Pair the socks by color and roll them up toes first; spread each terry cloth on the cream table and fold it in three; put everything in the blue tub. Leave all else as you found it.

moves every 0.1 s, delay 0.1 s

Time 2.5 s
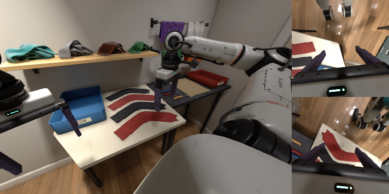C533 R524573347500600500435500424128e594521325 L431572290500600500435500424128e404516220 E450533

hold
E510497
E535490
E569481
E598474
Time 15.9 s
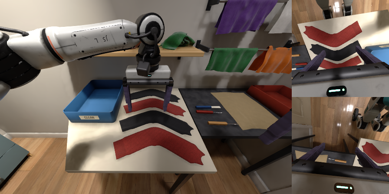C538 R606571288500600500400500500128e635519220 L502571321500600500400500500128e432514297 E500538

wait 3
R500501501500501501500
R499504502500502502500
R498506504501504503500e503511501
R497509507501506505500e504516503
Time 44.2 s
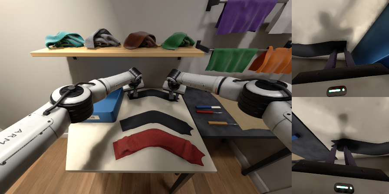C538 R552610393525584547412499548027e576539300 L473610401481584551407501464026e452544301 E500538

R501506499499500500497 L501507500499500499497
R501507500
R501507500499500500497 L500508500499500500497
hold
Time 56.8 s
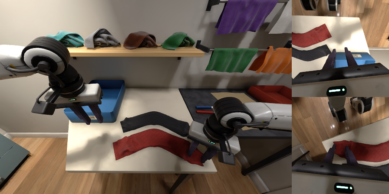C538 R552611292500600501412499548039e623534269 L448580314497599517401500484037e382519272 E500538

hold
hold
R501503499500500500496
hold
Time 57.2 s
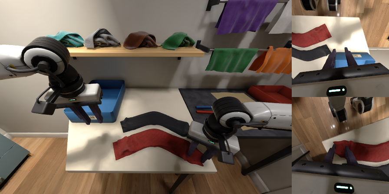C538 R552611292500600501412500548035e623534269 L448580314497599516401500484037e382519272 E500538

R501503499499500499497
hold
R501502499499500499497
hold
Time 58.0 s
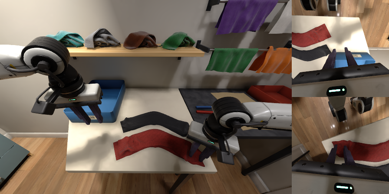C538 R552611292500600501412500547024e623534269 L448580314497599517401500484037e382519272 E500538

R501503499500500499497
hold
R501502498499500499497
hold
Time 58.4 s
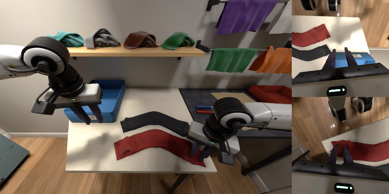C538 R552611292500600501412500547018e623534269 L448580314497599517401500484037e382519272 E500538

R501502499499500500497
hold
R501503499499500500497
hold
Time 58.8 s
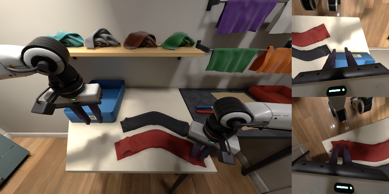C538 R552611292500600501412500547013e623534269 L448580314497599516401500484037e382519272 E500538

R501503499499501499497
hold
R501503499500500500497
hold
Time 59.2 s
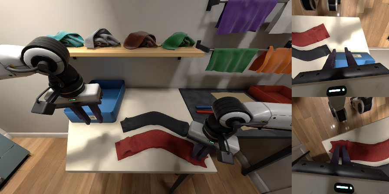C538 R552611292500600501412500548003e623534269 L448580314497599517401500484037e382519272 E500538

R501503499499500499497
hold
hold
hold
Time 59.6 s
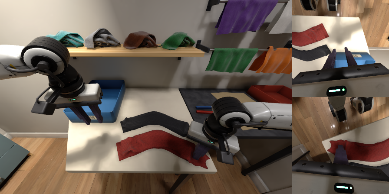C538 R552611292500600501412500548000e623534269 L448580314497599516401500484037e382519272 E500538

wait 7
R502494496500500502500
R504487494501500504500
R503490496
hold
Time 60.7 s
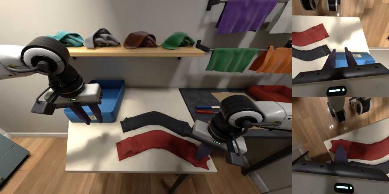C538 R553608291497600502412496548000e625534266 L448580314497599516401500484037e382519272 E500538

hold
hold
R499498500501500501540
R499497501501500503540
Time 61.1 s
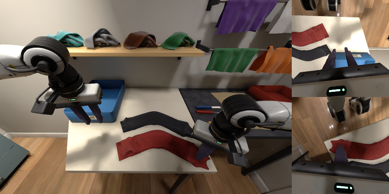C538 R553608291497600502412496548000e626534265 L448580314497599516401500484037e382519272 E500538

R499501501501500502540
R500505500501500501540
R500505500500500500523
hold
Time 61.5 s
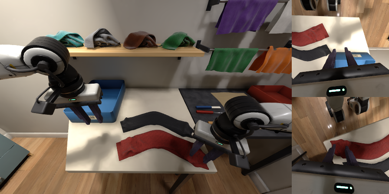C538 R552608291494600503412493548044e627534263 L448580314497599516401500484037e382519272 E500538

hold
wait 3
R500501500
R500503500
R500505500
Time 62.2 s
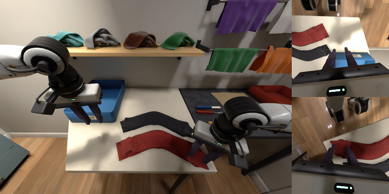C538 R552609291494600503412494548044e627535263 L448580314497599516401500484037e382519272 E500538

R499506500
R499507500
R500507501
R500507501501500501500
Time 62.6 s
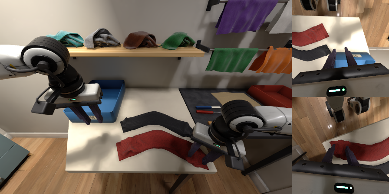C538 R552612291494600503412494548044e626536264 L448580314497599516401500484037e382519272 E500538

R500508500
R500507500
hold
R500506500
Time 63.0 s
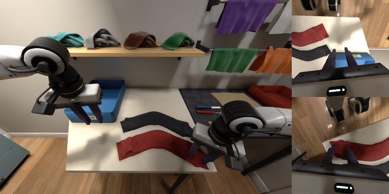C538 R552612291495600503412494548044e626536264 L448580314497599517401500484037e382519272 E500538

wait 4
R500506500500500501497
R500505500
hold
R500504500
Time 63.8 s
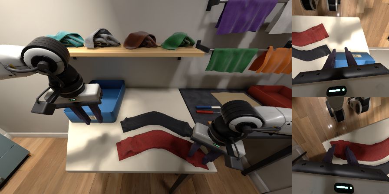C538 R552612291495600503412494548041e626536264 L448580314497599517401500484037e382519272 E500538

R500504500501500501497
hold
R500504500500500501497
hold
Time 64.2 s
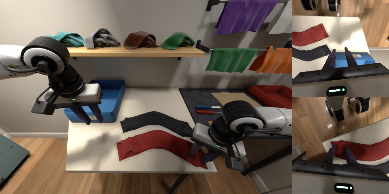C538 R552612291495600504412494548035e626536264 L448580314497599517401500484037e382519272 E500538

R500504500500500501497
hold
R500504500500500501497
hold
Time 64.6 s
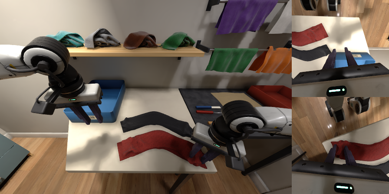C538 R552612291494600503412493548030e627536264 L448580314497599517401500484037e382519272 E500538

R500504500500500500497
hold
R500504500500500501497
hold
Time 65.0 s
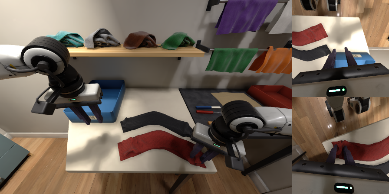C538 R552612291494600503412493548024e627536264 L448580314497599517401500484037e382519272 E500538

R500504500500500500497
hold
R500504499500500500497
hold
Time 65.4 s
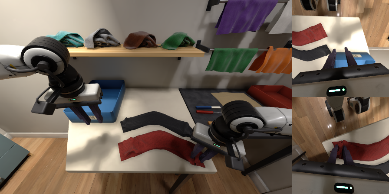C538 R552612291494600504412493547019e627536264 L448580314497599517401500484037e382519272 E500538

R501505499500500500497
hold
R501504499499500500497
hold
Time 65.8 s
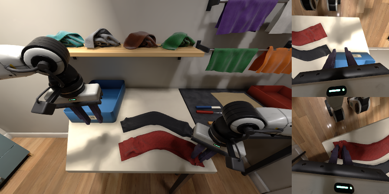C538 R552612291494600504412493547014e627536263 L448580314497599517401500484037e382519272 E500538

R501504499499500500497
hold
R501505499500500500497
hold
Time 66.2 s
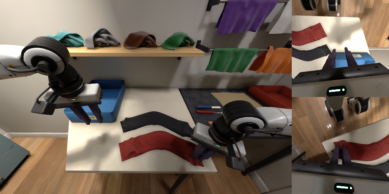C538 R552612291493600504412492547009e627536263 L448580314497599517401500484037e382519272 E500538

R501505499499500499497
hold
hold
R501504499
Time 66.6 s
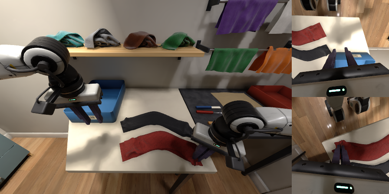C538 R552612291494600504412493547005e627536263 L448580314497599517401500484037e382519272 E500538

hold
R501505499500501500508
hold
R501504499499500500500
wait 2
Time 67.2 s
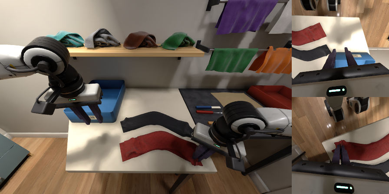C538 R552612291493600504413492548006e627536263 L448580314497599517401500484037e382519272 E500538

hold
hold
R500503499498500497505
R500501499496500493500
R500499500494500490500
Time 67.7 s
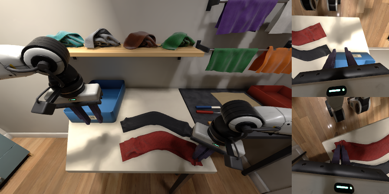C538 R552612291496600502412495548006e626536264 L448580314497599517401500484037e382519272 E500538

R499497500493500487500
R498495501492500486500
R498494501492500486505
R498495501493500487500
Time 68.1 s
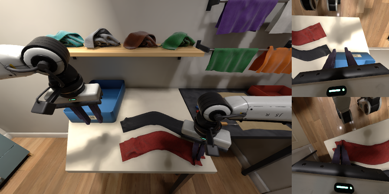C538 R551610292515598491414517547005e615533278 L448580314497599516401499484037e382519272 E500538

R497495502493500487500
R496496502493500486500
R496496502493499486500e464490521
R496497501493499487500e461485518
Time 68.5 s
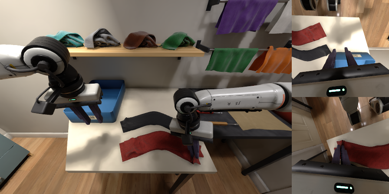C538 R550608292535592481419540544005e601531289 L448580314497599516401499484037e382519272 E500538

R496496502493500487500e461484515
R495496503493500487500e461489513
R494496503493500487500e459492511
R493497504493500487500e457494509
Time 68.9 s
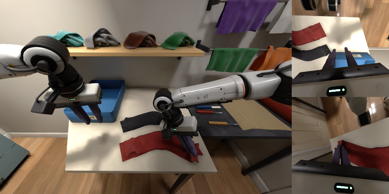C538 R548606293553580471430560538005e583525296 L448580314497599516401499484037e382519272 E500538

R492498505493500487500e456497507
R490501506493500487500e454502505
R489503506494500487500
R490505505495499489500
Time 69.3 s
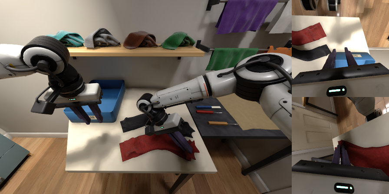C538 R544605296567564463444577530005e563524300 L448580314497599517401499484037e382519272 E500538

R492505504496499493500
R496503503498500496500 L500500500
R499501501
hold
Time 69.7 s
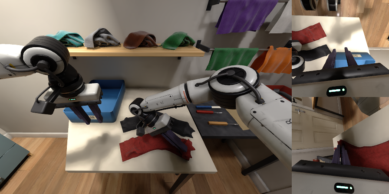C538 R541607297573555460452584526005e552531300 L448580314497599516401499484037e382519272 E500538

hold
hold
R496500503501500503500
R492501505503500504500
R494501504502500503500
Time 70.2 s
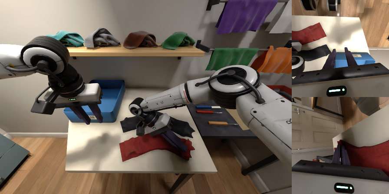C538 R540607297572557460450582527005e552531300 L448580314497599516401500484037e382519272 E500538

hold
hold
hold
hold
R496497502501500500510e495496499
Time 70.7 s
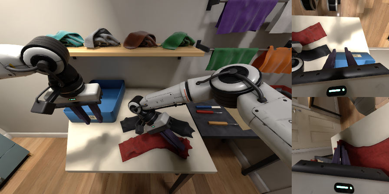C538 R539607299571559461448581528005e552530300 L448580314497599516401500484037e382519272 E500538

R492494504501500501500e490491498
R488490506502500503500e490486497
R487488507503500505500e496482496
R491488505505500509500
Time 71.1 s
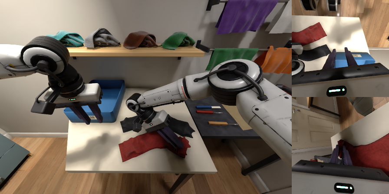C538 R536605300569561462446579530015e549527299 L448580314497599516401500484037e382519272 E500538

R496490502506500512500
R501491500507500513500
R502491499507500513500
R503491498507500513500
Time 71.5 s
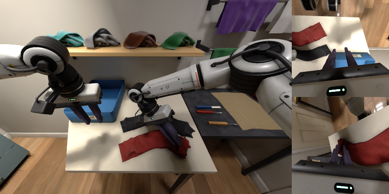C538 R534600301558575469434566536015e558517298 L448580314497599516401500484037e382519272 E500538

R504492497507500514500
R505494497507500514500
R505495497506500513500
R506497497506500513500e540498488
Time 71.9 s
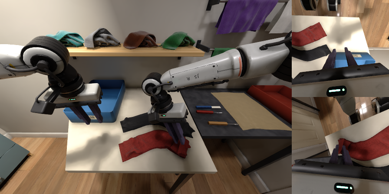C538 R535597300541589479422546542015e574509294 L448580314497599516401500484037e382519272 E500538

R506499497507500513500
R508500496507501513500
R509499495507501513500
R510499495507500513500
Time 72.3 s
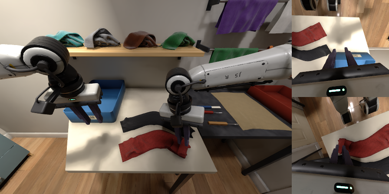C538 R538596299522597489415525546015e593509287 L448580314497599516401500484037e382519272 E500538

R511499495506500513500
R509499495505500510500
R506500496504500507500
R503500498
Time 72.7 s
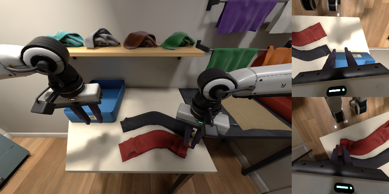C538 R542595297503600498412504548015e610512276 L448580314497599516401500484037e382519272 E500538

hold
hold
R498503503500500501540
R496506506500500501540
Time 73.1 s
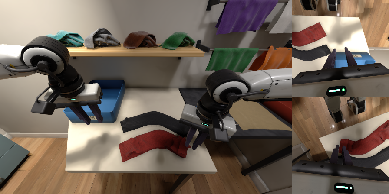C538 R543595296501600500412500548015e613513274 L448580314497599516401500484037e382519272 E500538

R495509509501500501540
R493511511501500502540
R494512510501500502540
R495513507501500502531
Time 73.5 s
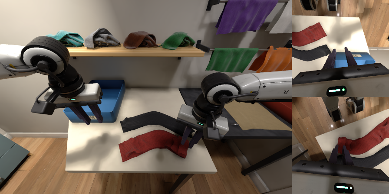C538 R541599300498600501412498548029e612515276 L448580314497599516401500484037e382519272 E500538

R496514505501500502500
R499514502e498504503
R500515501e500503502
R500515500
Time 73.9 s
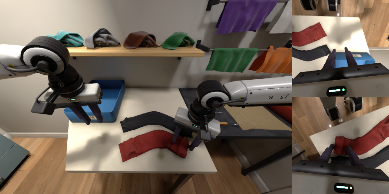C538 R539605302496600502412496548060e611517278 L448580314497599516401500484037e382519272 E500538

R500513500
R500509500
R500505500
hold
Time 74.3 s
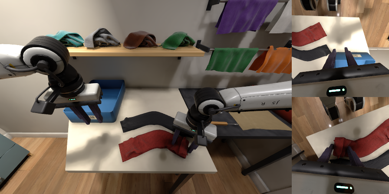C538 R539610302496600502412495548060e610520279 L448580314497599516401500484037e382519272 E500538

hold
hold
R504501498501500500495
R507501496
R505500497500500501500
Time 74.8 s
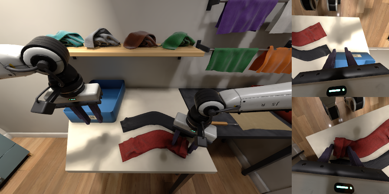C538 R540611302496600503412495548060e611520279 L448580314497599516401500484037e382519272 E500538

R502500498500500500495
R500501500500500500500
R500501500500500500495
hold
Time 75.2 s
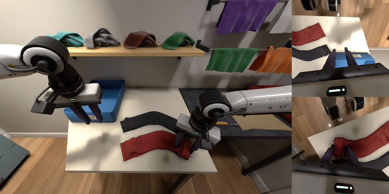C538 R541611301495600503412494548050e613520277 L448580314497599516401500484037e382519272 E500538

R500500500499500500497
hold
hold
hold
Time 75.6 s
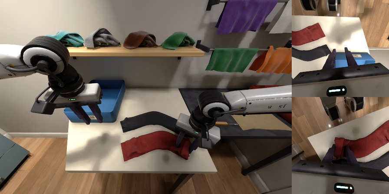C538 R541611301495600502412494548042e613520277 L448580314497599516401500484037e382519272 E500538

R504500498500500499495
R508500496
R506500497500500500495
hold
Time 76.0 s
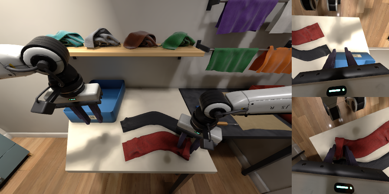C538 R543611300496600503412495548038e614520276 L448580314497599516401500484037e382519272 E500538

R500501500500500499495
hold
R500501500500500500496
hold
